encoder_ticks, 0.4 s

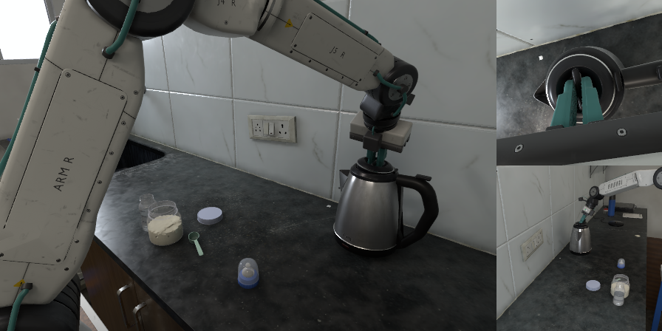R joints 20 22 90 21 47 -31, 908 -218 221, 44 11 -89, 2 -99 -12, 8. Camera 241 -424 472, 68 63 -37, 67 -74 -3
2279,2298,3073,2282,2586,1693,8

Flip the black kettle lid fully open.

2340,2338,3015,2470,2731,1621,0
